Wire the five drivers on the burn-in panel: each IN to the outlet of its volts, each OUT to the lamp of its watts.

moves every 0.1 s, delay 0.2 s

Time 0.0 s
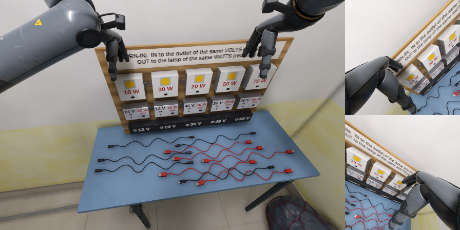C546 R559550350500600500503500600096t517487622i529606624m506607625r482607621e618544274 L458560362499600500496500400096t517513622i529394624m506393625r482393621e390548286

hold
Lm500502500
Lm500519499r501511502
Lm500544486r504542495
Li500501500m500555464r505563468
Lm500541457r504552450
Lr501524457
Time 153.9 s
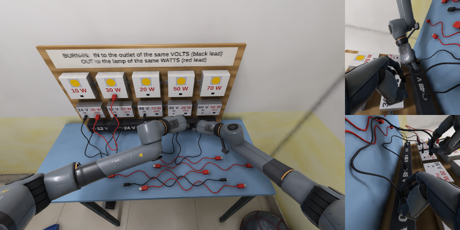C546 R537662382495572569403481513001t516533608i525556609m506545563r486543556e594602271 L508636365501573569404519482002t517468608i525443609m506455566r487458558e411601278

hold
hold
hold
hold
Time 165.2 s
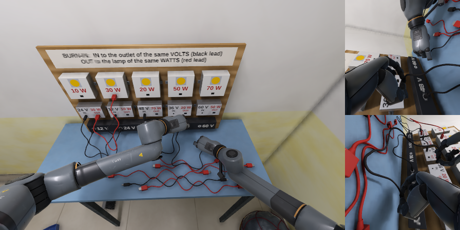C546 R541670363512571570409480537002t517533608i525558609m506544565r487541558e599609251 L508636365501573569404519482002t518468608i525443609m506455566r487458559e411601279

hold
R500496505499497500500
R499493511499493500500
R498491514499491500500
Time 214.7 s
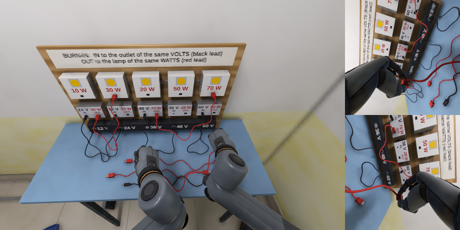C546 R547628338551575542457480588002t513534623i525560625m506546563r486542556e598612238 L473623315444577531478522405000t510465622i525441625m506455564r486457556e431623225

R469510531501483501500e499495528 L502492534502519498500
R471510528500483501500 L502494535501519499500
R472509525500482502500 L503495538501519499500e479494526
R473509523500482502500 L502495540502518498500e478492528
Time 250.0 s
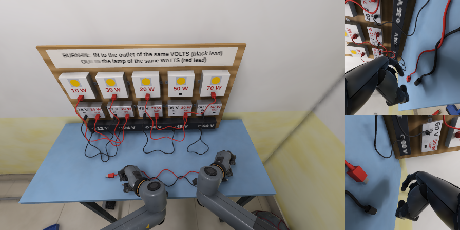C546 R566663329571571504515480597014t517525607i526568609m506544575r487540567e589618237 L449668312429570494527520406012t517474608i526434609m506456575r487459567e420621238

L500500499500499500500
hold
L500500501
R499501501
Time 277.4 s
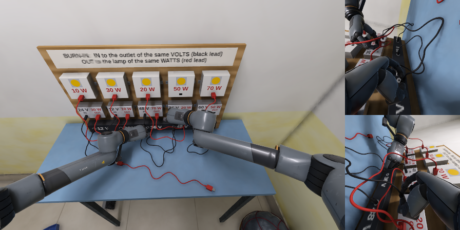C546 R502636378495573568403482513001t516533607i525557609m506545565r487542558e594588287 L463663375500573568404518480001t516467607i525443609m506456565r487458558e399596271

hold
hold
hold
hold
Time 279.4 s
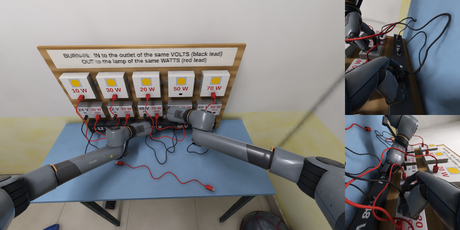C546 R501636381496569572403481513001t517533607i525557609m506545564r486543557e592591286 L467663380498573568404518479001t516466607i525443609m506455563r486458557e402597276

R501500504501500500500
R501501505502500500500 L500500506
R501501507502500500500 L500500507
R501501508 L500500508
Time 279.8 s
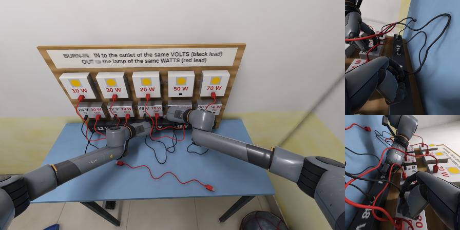C546 R502636381496569572403480513001t517533607i525557609m506545564r486543557e592592285 L467663380498573568404518479001t516466607i525443609m506455563r486458557e402596276

R501501509 L500500509
R501501509 L500500510
R501501510 L500500511
R501501510 L499500511
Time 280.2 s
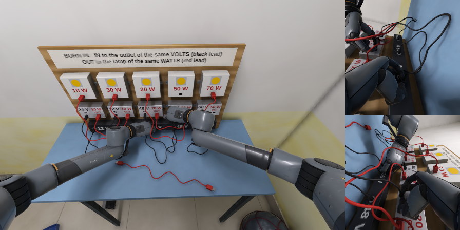C546 R501636382496568573403480513001t518533608i525557609m506545564r486543557e591593286 L467663381498573568404518479001t516466607i525443609m506455563r486458557e402597277

R501501511 L499500512
R501502512
R502502512 L499501511
L500500510
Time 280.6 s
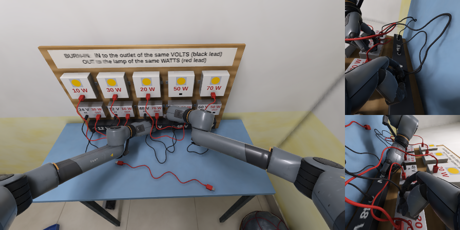C546 R501636383496568573403480513002t518533608i525557608m506545564r486543557e591592287 L467663382498573568404518479001t516466607i525443609m506455563r486458557e403596278

R502502510 L499500511
hold
hold
hold
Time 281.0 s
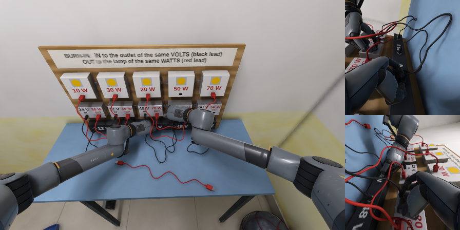C546 R501636384496567574403480512002t518533608i525557608m506545564r486543556e591592287 L467663383499573568404518479001t516467607i525443609m506455563r486458557e403596279

R501501507t501510496i500491495 L500501507500500500500t504483491i499516489m500501501
R501501503500500500500t500501500i500499500 L500501504t503492496i500507494m500501505r500501504
R501501502t500499500i500501500 L500501502t502502500i501496499m500503508r500503507
R500501501499500500500t500498500i500502500 L500501501t502506501i501492500m500500507r500501506
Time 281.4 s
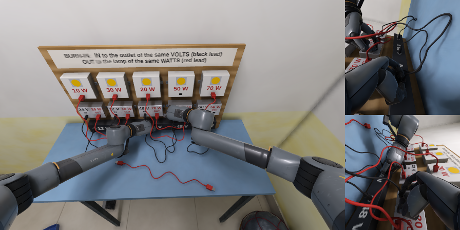C546 R501636383496567574403480512002t518533608i525557608m506545564r486543556e591593286 L467663382499573568404518479001t516467607i525443609m506456565r487458558e403596277

R500501498498500500500t500497500i500503500 L501501500t501507502i501491501m500499506r500500506
R500501495497501500500t500497500i500503500 Lt501506502m500499504r500500504
R500501493t500495500i501506500m500499504r500498504 Lt500502500i500498500m500500503
R500501492498501500500t500498500m500499507r500497506
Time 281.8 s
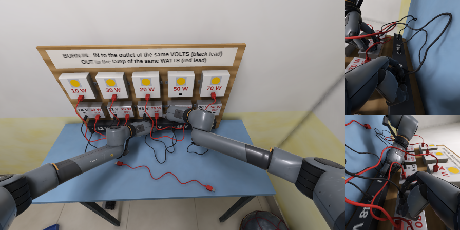C546 R501636381496569573403481513006t518530608i525560608m506545564r486543557e592592285 L467663381499573568404518479012t517473608i526434609m506456573r487460566e402597276

R500501492498502500500m500499507r500498507 Lt500499499i500501500
R500500493498502500500m500500506r500499506
R500500496m500500504
R501501499499500500500m500500503
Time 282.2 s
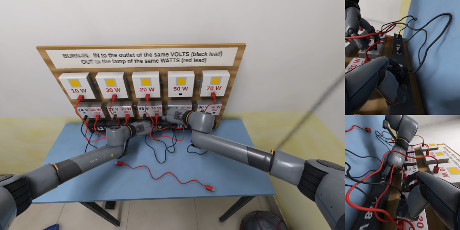C546 R501636378498571571403481516010t518528608i526565609m506543572r487540564e592593283 L467663381499573568404518479011t518473607i526435609m506456575r487460567e402597276

Rr500500501
hold
Rt500503500i500498501r500500501
Rt500505500i500496501
Ri499495500
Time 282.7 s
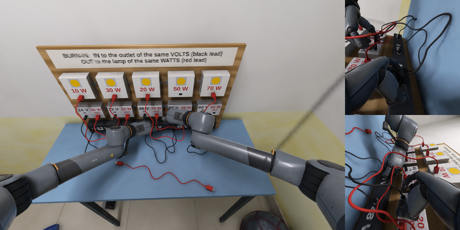C546 R501637377498571570403481516010t518528608i526565609m506543574r487540566e593593283 L467663381499573568404518479011t518473607i526435609m506456575r487460567e402596276

Ri499494500
Ri499494500
Rt499501500i499495500
Rt499502500i499494500
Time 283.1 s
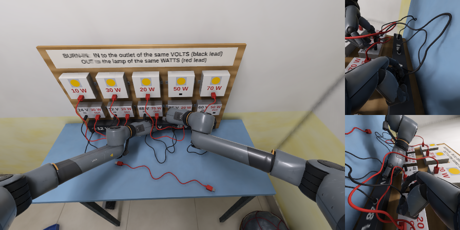C546 R501637377498571570403481516002t518532608i525559609m506543574r487540567e593593283 L467663381499573568404518479011t518473607i526435609m506456575r487460567e402596276

Rt500504500i500494500
Rt500504500i500498500
Rt501505498i500495497r500500499
Rt501511495i499490494m500500497r500500497
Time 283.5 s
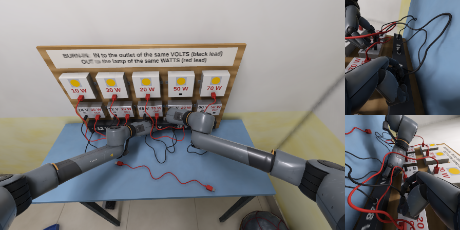C546 R501637377498571570403481516000t517533609i524553610m506543574r487540567e593593283 L467663381499573568404518479011t518473607i526435609m506456575r487460567e402596276

Rt502515492i499487491
R499499500m500500497r500500497
Ri499488492m500500497r500500497
Rm500500497r500500497
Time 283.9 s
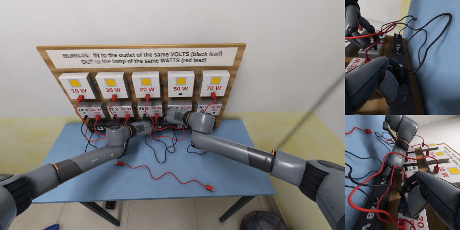C546 R502637377498571570403481516000t516534609i524551609m506544572r487540564e593593283 L467663381499573568404518479011t518473607i526435609m506456575r487460567e402596276

R497499501m500500497r500500497
hold
Rm500500497r500501497
hold
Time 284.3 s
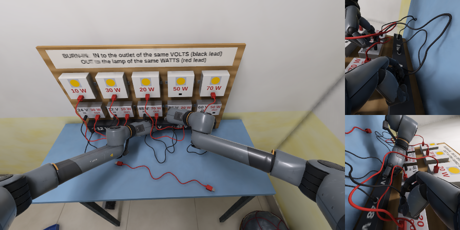C546 R502637378498571570403481517000t516534609i524550608m506544567r487540559e592593284 L467663381499573568404518479011t518473607i526435609m506456575r487460567e402596276

hold
R496500504m500501498r500501498
R495501506
R495501508
R496501510
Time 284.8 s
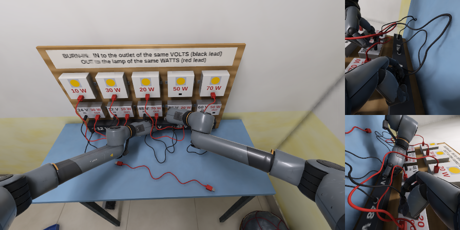C546 R501637379498571570403481517000t516533609i524549608m506544565r487542557e592593284 L467663381499573568404518479011t518473607i526435609m506456575r487460567e402597276

R496501511
R497501512
R497501513
R497502514
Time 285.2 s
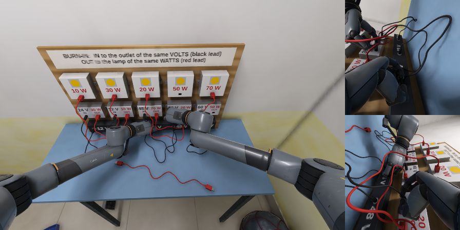C546 R501638380498571570403481517000t516532608i524548607m506545564r487542556e590593286 L467663381499573568404518479011t518473607i526435609m506456575r487460567e402597277

hold
R498501513
hold
hold
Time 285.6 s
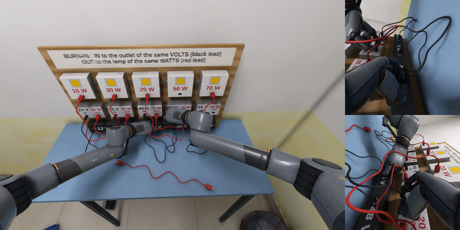C546 R500638381498571570403481517000t516531608i524548606m506545564r487542556e590593287 L467662382498573568404518479011t518473607i526435609m506456575r487460567e402597278

R499501508t503516494i500494496r500501501
R500501504t502508497i500503500m500499504r500499504
R500501503t501499500i501513502m500498508r500497507
R499501501t501495501i502516503m500499508r500498507
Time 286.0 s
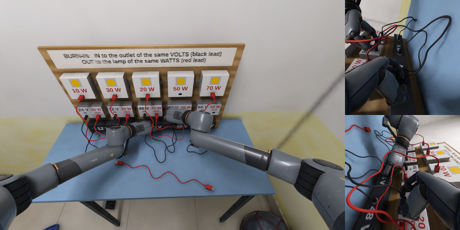C546 R501637380498571570403481517000t516532608i524549606m506544565r487542558e591593285 L467663381499573568404518479011t518473607i526435609m506456575r487460567e402596277

R499499499t500494502i501516503m500501506r500500506
R499499497t500495501i501508501m500501504
R499498496t500499499i500502500r500500502 L501499500
R499498496i500499500m500500501
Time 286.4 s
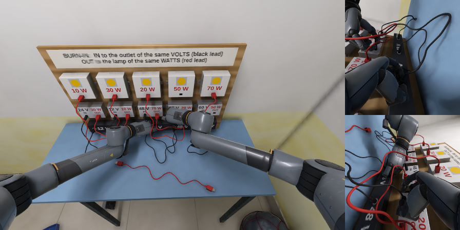C546 R501637378498571570403481516012t517527609i526567609m506544574r487540566e592593284 L467663381499573568404518479011t518473607i526435609m506456575r487460567e402596276

hold
Ri500499500
hold
R499500500 L499500500
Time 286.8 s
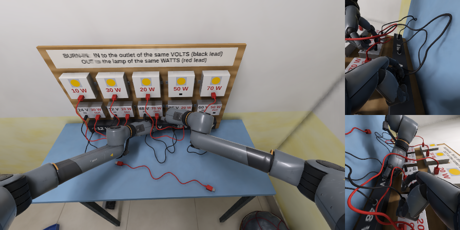C546 R501637377498571570403481516011t517527607i526566609m506544575r487540567e592593284 L467663381499573568404518479011t518473607i526435609m506456575r487460567e402596276

R500499499t500497500i500503500 L499500499t499503500i500497500
R500497495i500504500 L500497495i500496500
R501494490t500497500 L500494490t500503500
R501489481 L494491481
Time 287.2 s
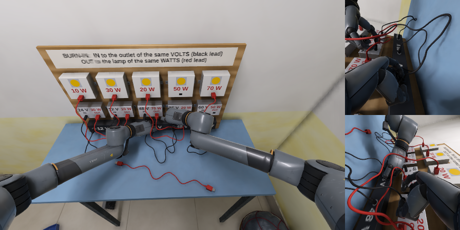C546 R501636377498571570403481516014t517525607i526568609m506544575r487540567e593593283 L467662380499573568404518479014t517475607i526433609m506456575r487460567e401596275

R502486473 L487490473
R507486466 L485490465
R512488461 L487490460
R514489460 L488490459
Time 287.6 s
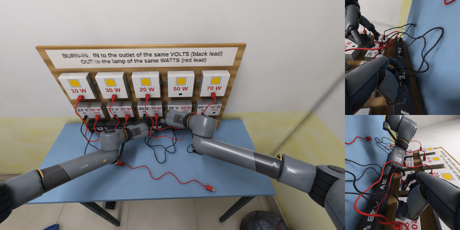C546 R502631366498571570403481516016t517524607i526569609m506544575r487540567e599593277 L463659369499573568404518479016t517476607i526431609m506456575r487460567e393593266

R514491463 L490490462
R509495477 L494495477
L498499493
hold
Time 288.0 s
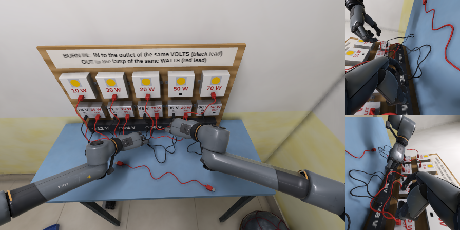C546 R507627352497571570403481516016t517524607i526569609m506544575r487540567e607592268 L459654355499573568404518479016t518476607i526431609m506456575r487460567e386590254

hold
hold
hold
R501498497 L500499497
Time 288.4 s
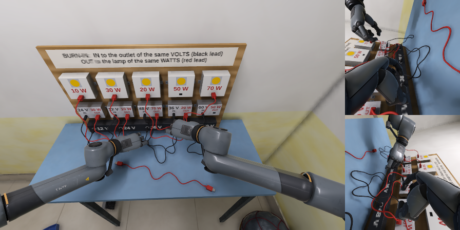C546 R507628351498571570403481516016t517524607i526569609m506544575r487540567e608592267 L459655354499574568404518479016t518476607i526431609m506456575r487460567e386590253

hold
hold
hold
L500500500t500501501i500499502
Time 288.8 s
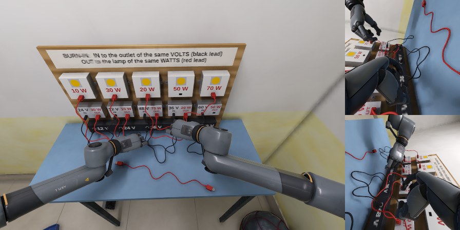C546 R508627351498571570403481516016t517524607i526569609m506544575r487540567e608592268 L459655354499573568404518479016t518476607i526431609m506456575r487460567e386590253

Lt499506508i500492510
Lt499518515i502478515
Lt500529514i503471512
Lt501528507i502477505
